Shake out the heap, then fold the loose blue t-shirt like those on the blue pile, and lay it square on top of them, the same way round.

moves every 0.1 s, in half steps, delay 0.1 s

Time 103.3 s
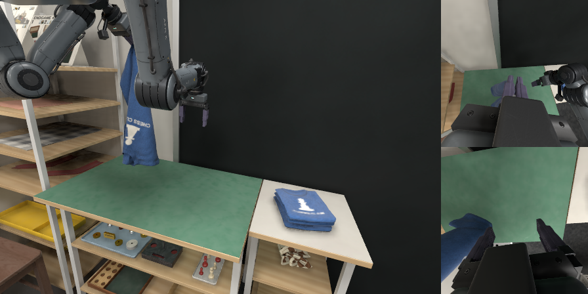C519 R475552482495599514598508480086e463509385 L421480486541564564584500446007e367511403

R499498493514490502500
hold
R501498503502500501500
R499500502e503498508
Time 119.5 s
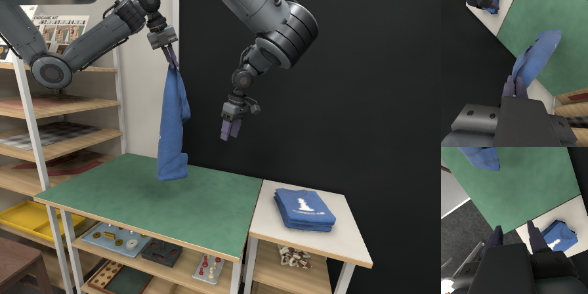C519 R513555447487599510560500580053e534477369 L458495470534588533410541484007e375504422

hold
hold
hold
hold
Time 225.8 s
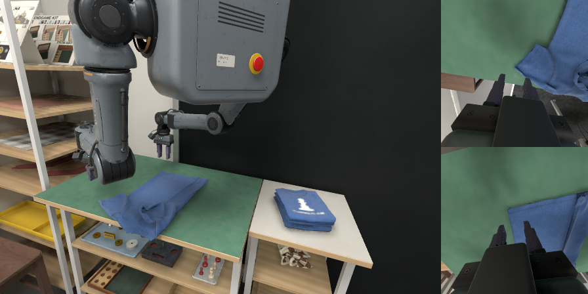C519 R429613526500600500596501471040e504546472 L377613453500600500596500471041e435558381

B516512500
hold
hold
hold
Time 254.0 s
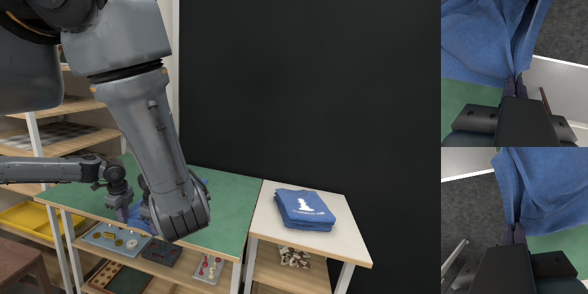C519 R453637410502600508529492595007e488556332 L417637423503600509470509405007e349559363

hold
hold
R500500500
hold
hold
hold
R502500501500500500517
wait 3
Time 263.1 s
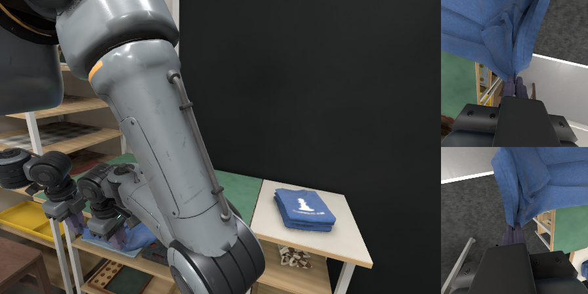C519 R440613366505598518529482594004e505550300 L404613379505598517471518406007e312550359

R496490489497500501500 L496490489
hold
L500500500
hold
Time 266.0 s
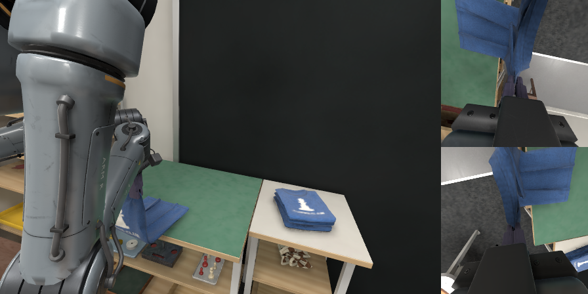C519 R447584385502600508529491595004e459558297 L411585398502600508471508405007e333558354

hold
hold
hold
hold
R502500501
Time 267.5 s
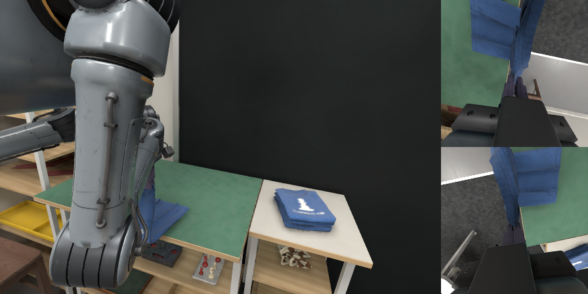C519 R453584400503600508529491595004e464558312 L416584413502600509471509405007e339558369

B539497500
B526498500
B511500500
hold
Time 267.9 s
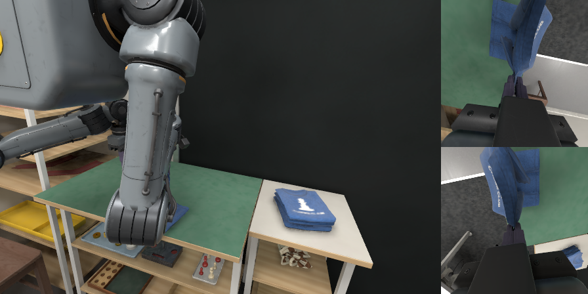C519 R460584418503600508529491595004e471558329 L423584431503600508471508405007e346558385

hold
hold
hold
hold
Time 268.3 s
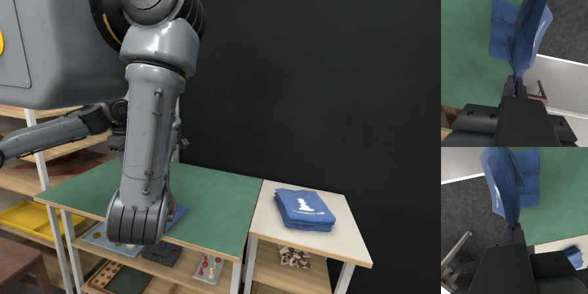C519 R459584417503600508529491595004e471558329 L422584430503600508471508405007e345558385

hold
hold
hold
hold
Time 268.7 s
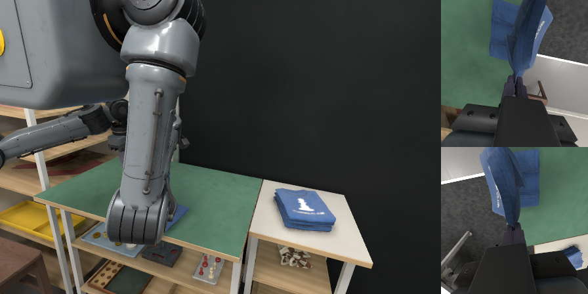C519 R459584417503600508529491595004e471558329 L422584430503600508471508405007e346558385

hold
hold
hold
hold
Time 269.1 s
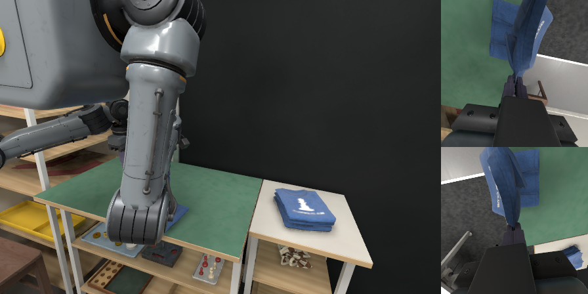C519 R459584417503600508529491595004e471558329 L422584430503600508471508405007e346558385

hold
hold
hold
hold
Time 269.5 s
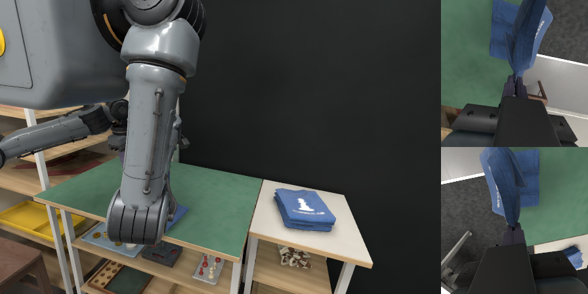C519 R459584417503600508529491595004e471558329 L422584430503600508471508405007e346558385

hold
hold
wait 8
R497500496 L497500496 B501500500
R495500491 L495500491 B504499500
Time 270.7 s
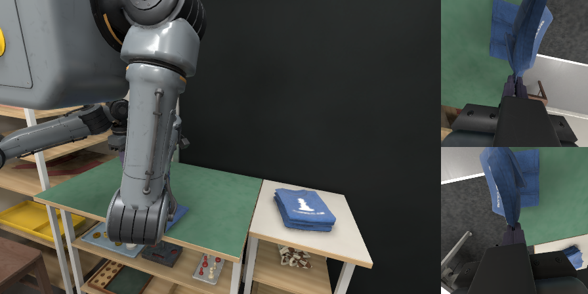C519 R459584417503600508529491595004e471558329 L422584430503600508471508405007e346558385

R494500486 L494500486 B507498500
R493500483 L492500485 B510498500
R489500481 L489500481 B512498500
R486500478 L486500478 B513498500
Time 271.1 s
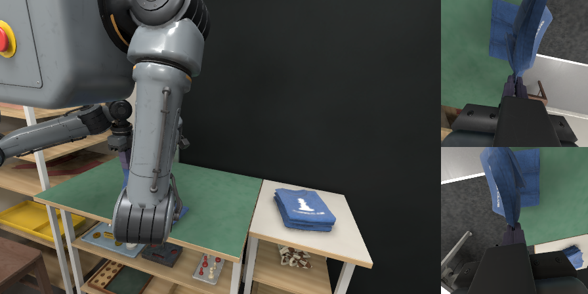C519 R459584417503600508529491595004e473557329 L422584430503600508471508405007e344558387

R487500476 L487500476 B513497500
R487500476 L490500475 B513497500
R490500480 L490500480 B512498500
R489500481 L488498483 B511498500
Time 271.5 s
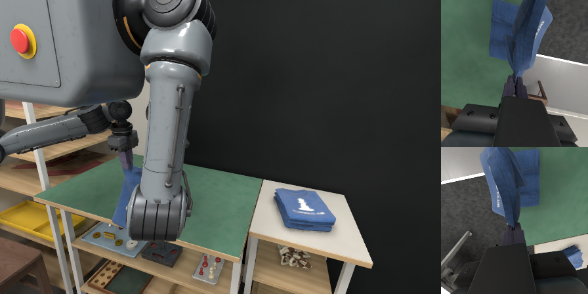C519 R460584417503600508529491595004e478556330 L423584430503600508471508405007e342556390

R490500484 L490500484 B508498500
R496500489 L496500489 B505499500
L498500495
hold
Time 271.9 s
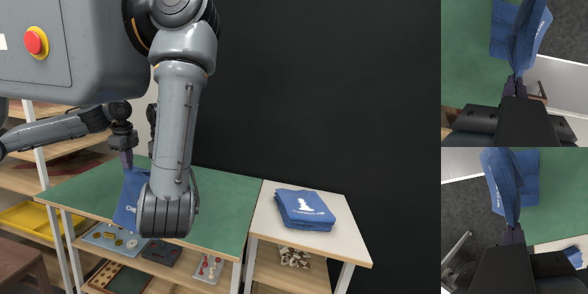C519 R460584417503600508529491595004e482556331 L423584430503600508471508405007e341555393

hold
hold
hold
hold
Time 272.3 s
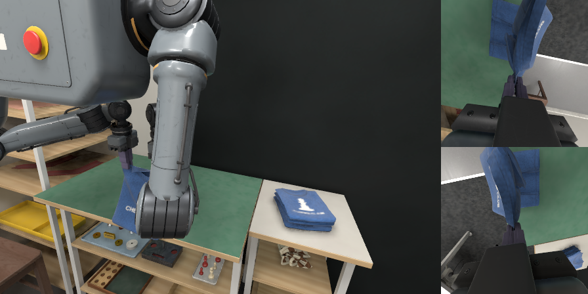C519 R459584417503600508529491595004e481556331 L422584430503600508471508405007e341555393

hold
hold
R506512516497500501500 L506512514496502500500
R514524536492502503500 L512524530492502503500
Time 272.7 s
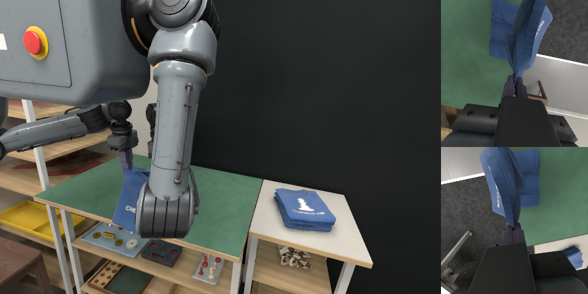C519 R459585417502600508529492595004e481556331 L422585430503600507470508405007e341555393

R522538551487504505500 L519538544488502506500
R523550558484504506500 L523548553486504506500
R522556557482504505500 L523556553484504506500
R520560552482504505500 L520562550481504507500
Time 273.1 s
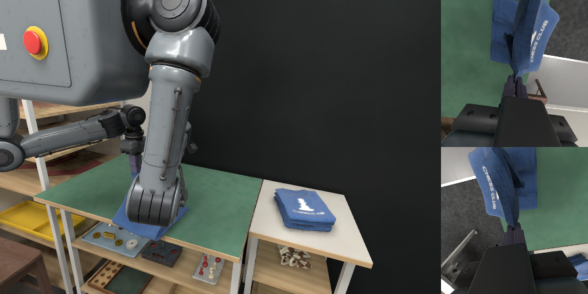C519 R464594429499600497532503595004e474558342 L427594440499600497468497405007e354559391

R518566546481502507500 L518566546479502508500
R518570542478502509500 L517570544479502508500
R514572536476502508500 L515574538479502508500
R510576529477502507500 L511576532478502509500
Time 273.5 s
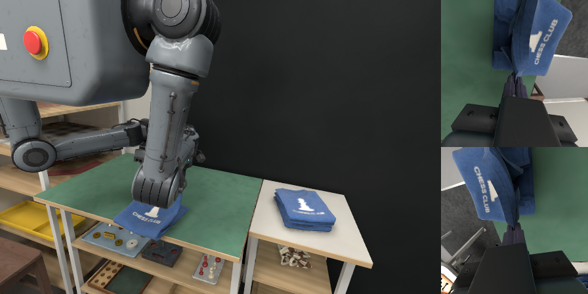C519 R468608438493598482533519592004e471559358 L430608449494598482467481408007e371560394

R509580522479502508500 L508578524478500509500
R507578517479500508500 L507578519479500508500
R502562510483500507500 L504564511484500506500
R502542505489500504500 L502542505489500504500
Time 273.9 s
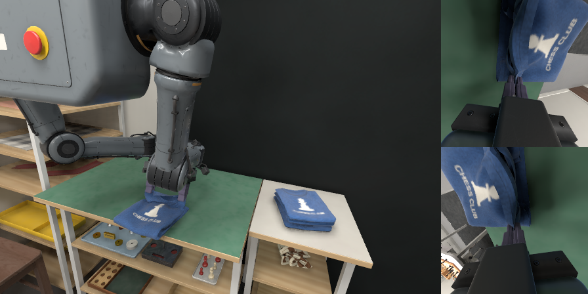C519 R470627444487592463532539586004e473557374 L433627456487592463468461414006e385557404

R500522500495500502500 L498522499
hold
L498502499
hold
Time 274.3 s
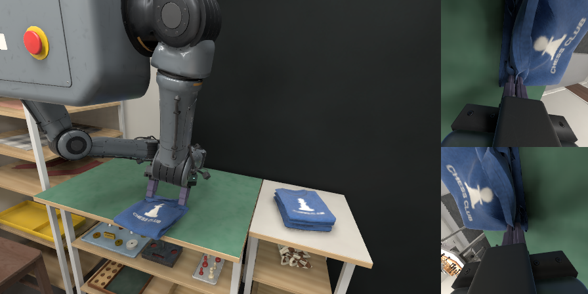C519 R470631444485591460531542585004e475556380 L433631456486591460469458415006e389556408

hold
hold
R499482497505500498500 L499480497505500498500
R498458495511500496500 L496458494511500496500
R494438486516500494500 L494440486515500496500
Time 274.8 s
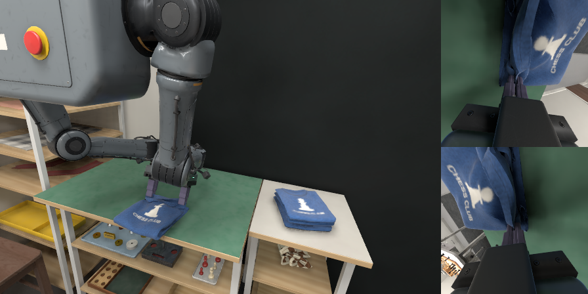C519 R470629444486592462531540586004e474557378 L433629456486592462468460414006e388557407

R493426483519500493500e490510433 L493430481519500493500
R492422479520500492500e495508431 L492426476520500492500
R491424473520500492500e496504434 L490428471521500492500
R488424465520500492500 L488428465521500492500e433504472
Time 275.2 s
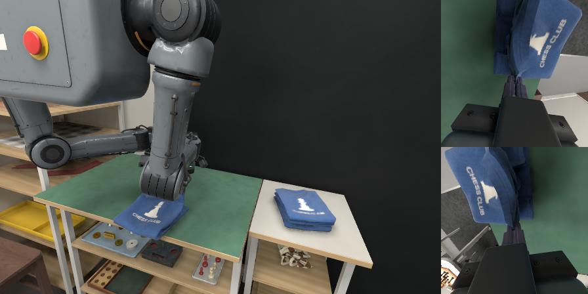C519 R469614440491597476533526591004e472559364 L431614452491597475467474409006e377559397

R484426459520500492500 L484430459519500493500
R482430454521498492500 L482436454519500493500
R481438447521498492500 L481444451521500492500
R479452441521500492500 L479456446521500492500
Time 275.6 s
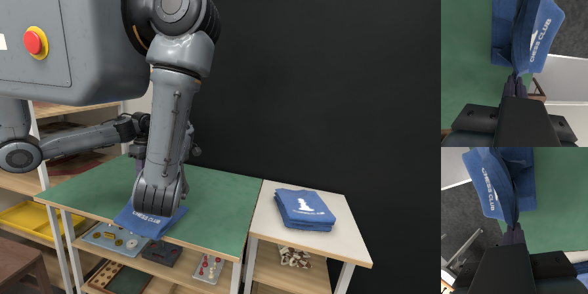C519 R465597432497600492534509594004e474559348 L428599444497600492466491406006e361560392

R478464440521500492500 L479468441520502492500
R480478448516500494500 L482482449516502494500
R487488463511500496500 L486492464511500496500
R493496481 L493496483506500496500
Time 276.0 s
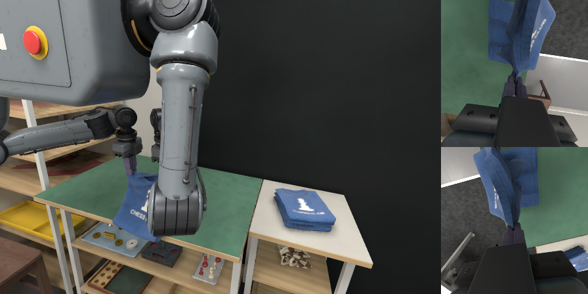C519 R461589419503600507534492594004e487556333 L424591431502600507465507407006e342556392

R498500495502500501500
hold
hold
hold
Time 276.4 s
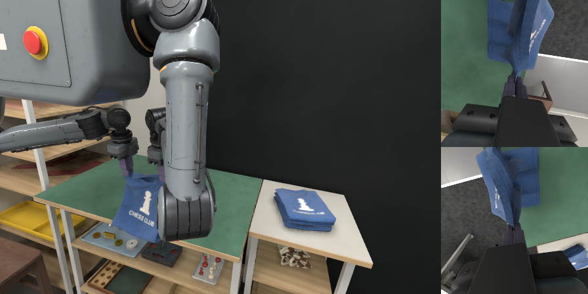C519 R460588416503599510534490593004e490556331 L423591429504599510465511407006e338554393

B496500500
B484501500
B468502500
B456502500
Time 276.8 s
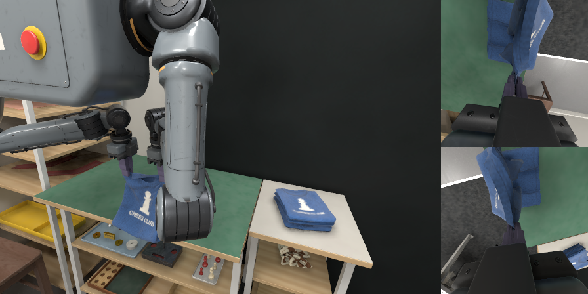C519 R459588415503599510534490593004e489556328 L422591428504599510465511407006e337554390

B450502500
B451502500
B458502500
B471502500
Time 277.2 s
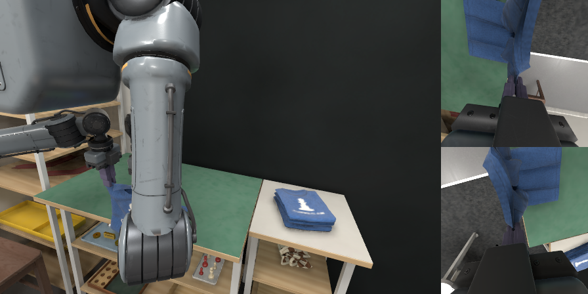C519 R452588394503600509534490593004e482556309 L415591406504599510465510407006e330554370

B488501500
hold
hold
hold
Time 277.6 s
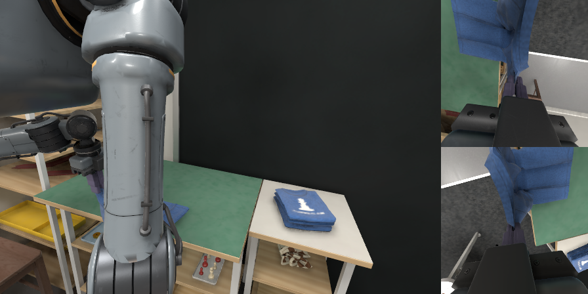C519 R449588386503599509534490593004e480556301 L412591399504599510465510407006e327554363

hold
hold
hold
hold
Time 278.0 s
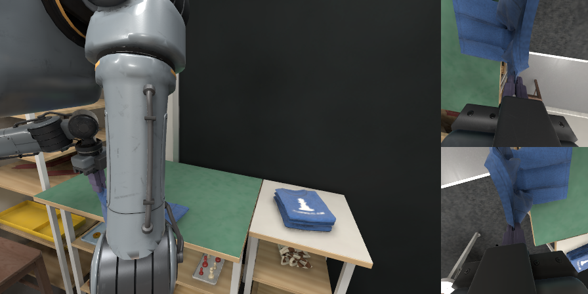C519 R449588387503599509534490593004e480556302 L412591400504599510465510407006e327554363

hold
hold
hold
hold
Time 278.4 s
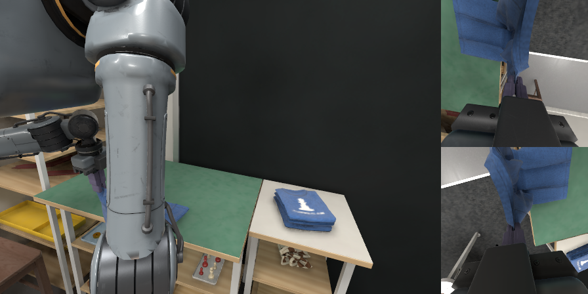C519 R449588387503599509534490593004e479556302 L412591400504599510465510407006e327554363

hold
hold
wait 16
R507500519497500501500 L507504519497500501500
R514502540 L514510540
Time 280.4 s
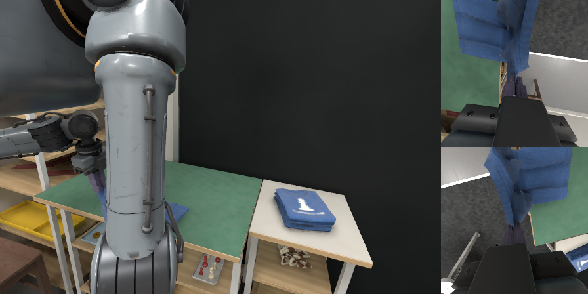C519 R449588387503599509534490593004e479556301 L412591400504599510465510407006e327554363

R523504562497500501500 L522514560496498503500
R527508573495500502500 L526518570494498504500
R529514578493500501500 L528518576493500501500
R529520578493500501500 L528520576493500501500
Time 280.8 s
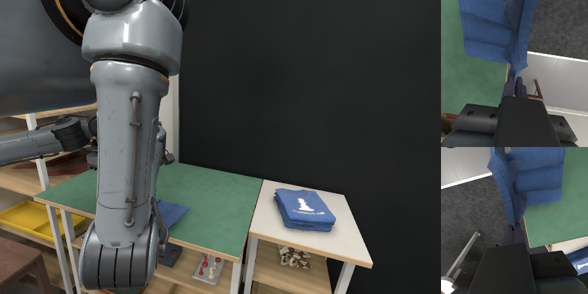C519 R453590399502600505534494594004e470558312 L417594412502600506466506406006e340558363

R528526576495500502500 L526524570494500504500
R528532571495500502500 L525528568494500504500
R526542566492500503500 L523536564492500503500
R522548561491500505500 L521542559492500503500
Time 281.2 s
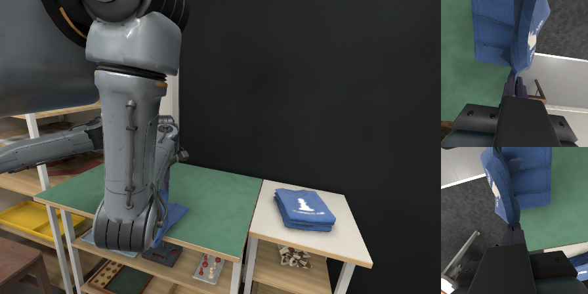C519 R460596416500600499534501594004e467559329 L422600428500600499466499406006e357560368

R522556557489500504500 L519550553491500505500
R519564553489500504500 L516556550489500504500
R517568548489500504500 L516560545489500504500
R514570540489500504500 L514562540488500506500
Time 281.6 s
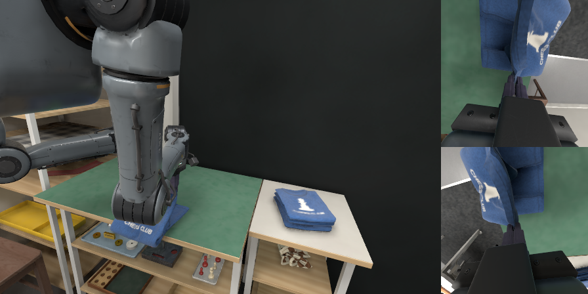C519 R464606428497600491534509594004e467558345 L426609439497600492466492406006e370558376

R512572535488500506500 L512564535487500505500
R510572529487500505500 L510562529487500505500
R508558521489500504500 L508550521489500504500
R506540512494500504500 L503536512495500502500
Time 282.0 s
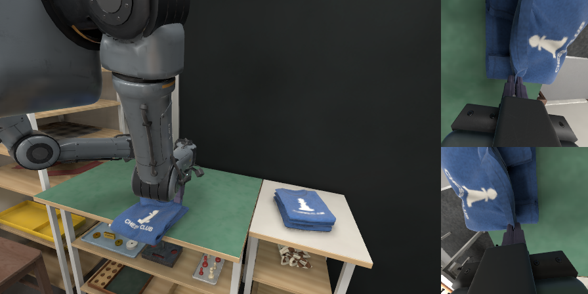C519 R467625437493598480533521592004e471553360 L430625448493598480466479408006e381553388

R501522503 L501520503497500501500
hold
hold
hold
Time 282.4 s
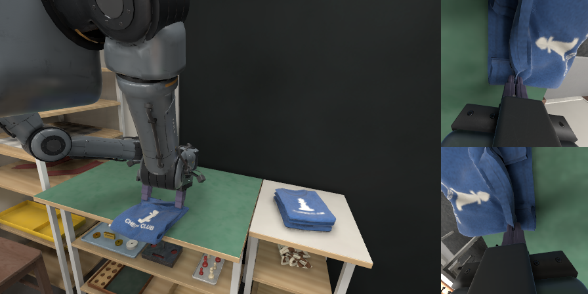C519 R468630439491597478533524591004e473551365 L430630449492597477466476409006e384551392

R501500498498500499518 L500500500500500500516
hold
hold
hold
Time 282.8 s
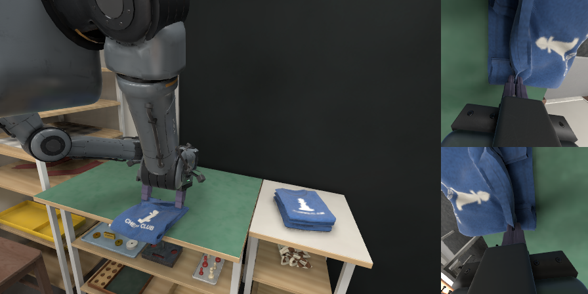C519 R468630439492597477533524591004e473551365 L430630450492597477466476409011e384551392

hold
hold
hold
hold
R503496508503502499500 L503498508503500499500
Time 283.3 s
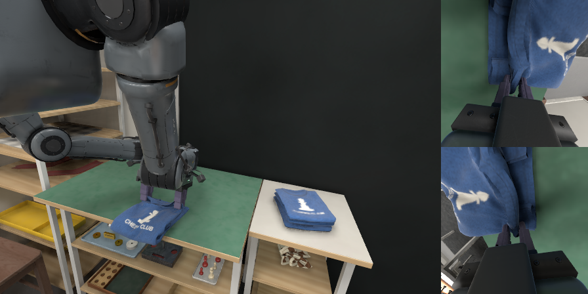C519 R468630439492597477533524591022e473551365 L430630450492597477466476409022e384551392

R505494518505502498503 L506494516505500498503
R509488528510500498500 L508488526508500497500
R510482534515500496507 L510482534513500495506
R513476533520500492500 L510476534520498492500
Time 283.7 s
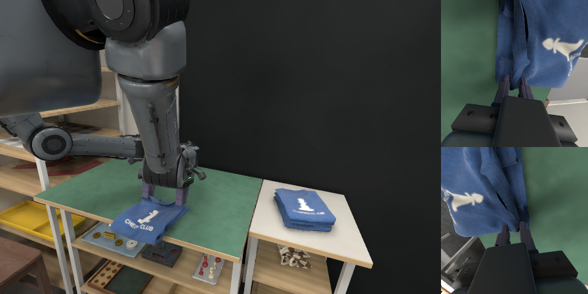C519 R469628444493598483534518592029e473551366 L432628454493598482466481408028e384550393

R509470527522500491508 L509470527524498492509
R504452511524500492500 L504452511524500492500
R500434496524500492509 L497434496524502492508
R493430483524500492500 L493430483524500492500
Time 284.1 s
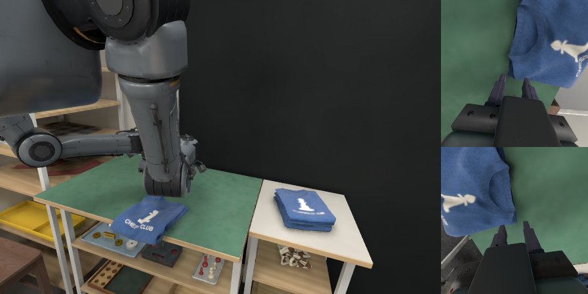C519 R471619448500600500535500594044e476554360 L433619459500600500466500406044e379553389

R490434475524500492507 L490434475524500492507
R488444465522500491500 L487444467524500492500
R485454457521500492507 L485454457521500492508
R480460444520500492500 L480460444519500493500
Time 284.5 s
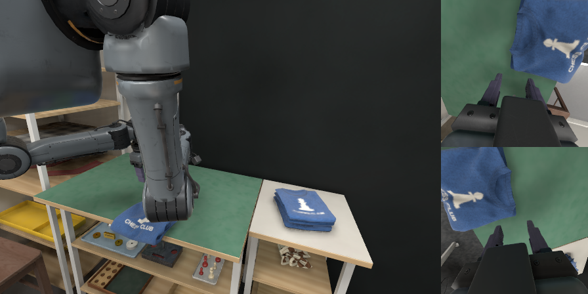C519 R469605442507598519534480592059e480558345 L431605452507598519466520408059e365558380

R477464433520500492507 L477464433519500493507
R473470423519500493500 L474470421520500492500
R468478418519500493503 L472476415520500492503
R472488429516500494500 L475486428513500495500
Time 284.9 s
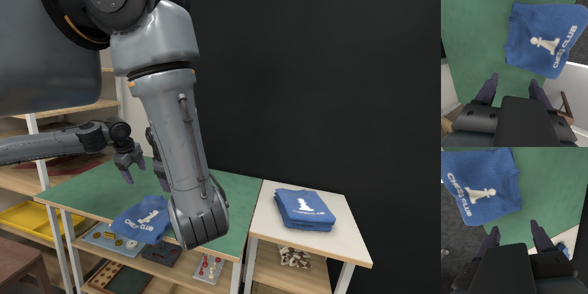C519 R463597426513593534532464587070e496557330 L426597436512593534468536412070e342557377

R486494451511500496500 L480494453510500498500
R496498476 L492500476505500498500
R497502492 L495502493
hold
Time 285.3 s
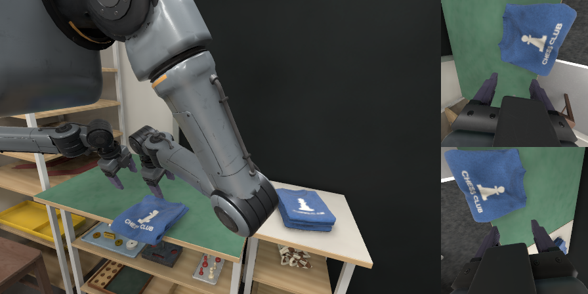C519 R460595417515590540531457585070e516549331 L422596427514590540469543415070e326550389

hold
hold
hold
hold
R502500501 L501500503
